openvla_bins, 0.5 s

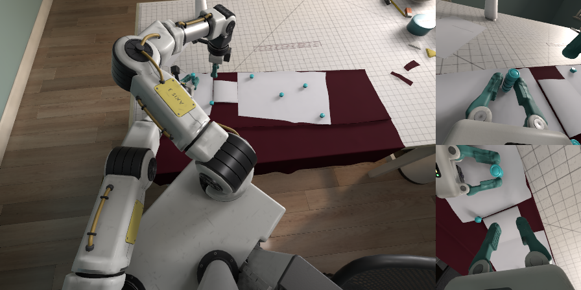R -10 -277 789, -11 40 91, 16 -90 42, 27. L -101 -259 848, 33 -68 66, 94 32 -14, 19. Camera 696, 0 -41 -91

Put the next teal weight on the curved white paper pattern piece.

70 124 141 137 91 138 95 128 128 128 128 128 128 68
